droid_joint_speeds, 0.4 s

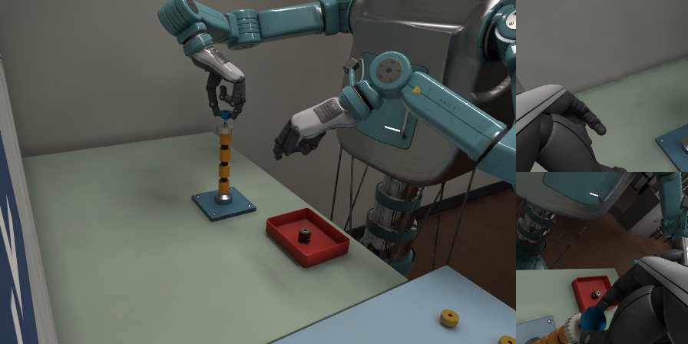R joints 82 25 -64 69 108 -100 -82, 492 -123 239, 0 0 -100, -62 78 0, 14, tips 15 26 124, 15 67 125, 7 44 65. L joints 50 43 -52 130 39 -74 80, 451 82 217, 1 -50 -87, -100 -1 0, 30, tips 15 -15 125, 15 -77 125, 6 -43 74. Torso joints 325. Base. Camera 892 663 514, -48 -76 -43, -86 51 6

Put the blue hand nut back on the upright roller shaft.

[-0.02, 0.00, 0.00, 0.00, -0.01, 0.01, -0.02, 0.99, 0.000, 0.000, 0.000, 0.000, 0.000, 0.000, 0.000, 0.000, 0.000, 0.00, 0.00, 0.00, 0.00, 0.00, 0.00, 0.00, 0.68, 0.000, 0.000, 0.000, 0.000, 0.000, 0.000, 0.000, 0.000, 0.000, 0.000, 0.000, 0.000, 0.000]
